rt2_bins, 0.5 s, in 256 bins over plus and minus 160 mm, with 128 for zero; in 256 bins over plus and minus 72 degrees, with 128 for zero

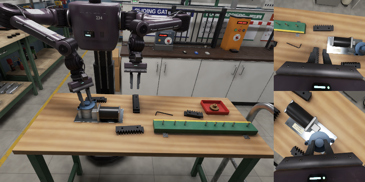R 477 1 82, 22 22 -95, 69 -72 0, 31. L 451 250 168, 37 0 -93, 0 -100 0, 22. Base. Camera 1147 228 587, -84 4 -54, 2 100 5

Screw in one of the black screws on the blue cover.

0 128 128 128 128 128 128 148 128 128 128 128 128 128 205 128 128 128
